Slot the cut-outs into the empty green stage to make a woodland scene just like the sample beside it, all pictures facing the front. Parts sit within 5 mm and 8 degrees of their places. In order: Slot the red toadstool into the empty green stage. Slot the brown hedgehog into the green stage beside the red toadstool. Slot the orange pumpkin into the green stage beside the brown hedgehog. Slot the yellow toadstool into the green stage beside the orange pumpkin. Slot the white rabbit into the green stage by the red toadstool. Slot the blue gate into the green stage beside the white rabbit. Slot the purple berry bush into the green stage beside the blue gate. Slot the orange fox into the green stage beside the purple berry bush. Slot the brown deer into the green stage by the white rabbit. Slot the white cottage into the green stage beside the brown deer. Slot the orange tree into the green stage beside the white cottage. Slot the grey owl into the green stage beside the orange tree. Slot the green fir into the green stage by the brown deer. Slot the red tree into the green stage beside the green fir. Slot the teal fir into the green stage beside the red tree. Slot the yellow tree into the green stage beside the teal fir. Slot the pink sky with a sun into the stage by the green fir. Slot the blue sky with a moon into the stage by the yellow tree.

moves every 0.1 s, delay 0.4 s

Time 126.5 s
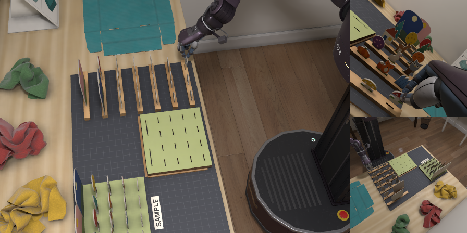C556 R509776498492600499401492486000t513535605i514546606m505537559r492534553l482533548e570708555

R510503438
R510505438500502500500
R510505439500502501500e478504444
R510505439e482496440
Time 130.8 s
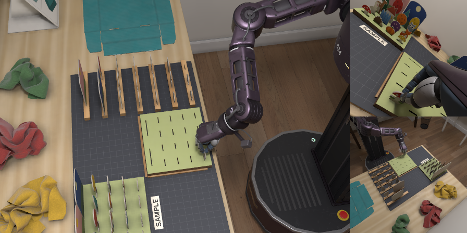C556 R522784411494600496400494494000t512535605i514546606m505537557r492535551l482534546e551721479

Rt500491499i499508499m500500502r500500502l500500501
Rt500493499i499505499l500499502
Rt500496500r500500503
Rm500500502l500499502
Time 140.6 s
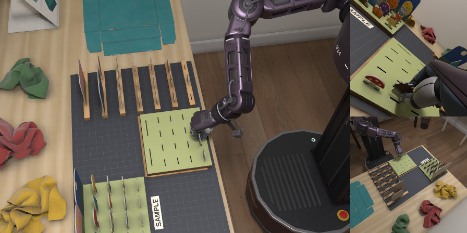C556 R518788424495600502400495497000t513534605i514545606m506537557r492535551l482534546e549715485

hold
R502500501502498502500
R504502503504497504500
R505503504506496505500
R505502503506496505500
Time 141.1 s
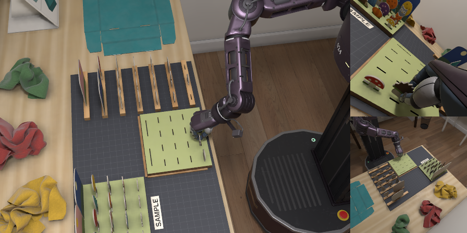C556 R518788424495600502400495498000t513534605i514545606m506537557r492535551l482534546e549715485

hold
R502500500
R501500500
hold
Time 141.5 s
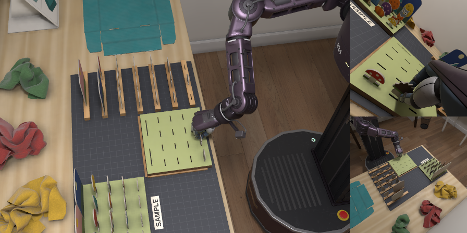C556 R519788426490599507401491493000t513534605i514545606m506537557r492535551l482534546e549715485

hold
R501501500
R501502500501500501500
R501502500
R501502499
R501503499
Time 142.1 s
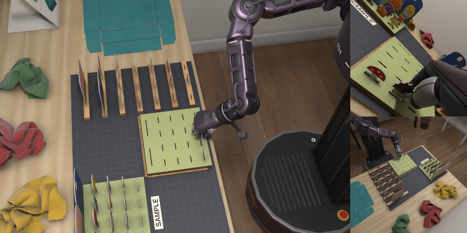C556 R519789426488599509401489491000t513534605i514545606m506537557r492535551l482534546e550715484

R501504499t501507498
R501504500
R501503500
hold
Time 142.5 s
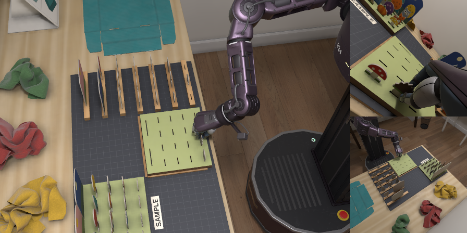C556 R519790426488599510401489491000t513534605i514545606m506537557r492535551l482534546e550716484

hold
hold
R501500499
R501501499t501505499i501496499
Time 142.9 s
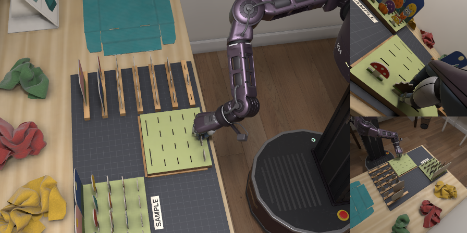C556 R519791426488599510401489491000t513534605i514545606m506537557r492535551l482534546e550717483

Rt500502500i500498500
R501500500t500499500i500501500
Rt500497500i499503500
Rt500494499i499505499
Rt500491499i499508499m500500502r500500502l500500501
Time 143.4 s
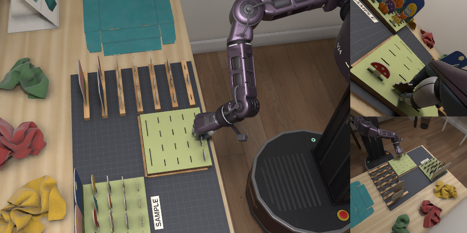C556 R519791426488599510401489491000t513534605i514545606m506537557r492535551l482534546e550717483

Ri499506499m500499503l500499502
Rt500496500i500503500m500499503r500500503l500499503
Rm500499503
Rm500500502
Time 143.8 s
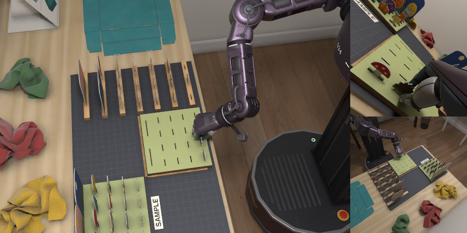C556 R519792426488599510401489491000t512532605i513548606m506537557r492535551l482534546e550717483

R501498500r500500501l500500501
R501495500
R501492499m499501501
R501490499r500499501
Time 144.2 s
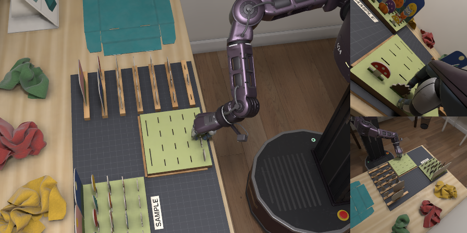C556 R519792426488599510401489491007t512525604i513553605m506536560r492534554l482533549e550717483

R501489499
R501492500
hold
hold
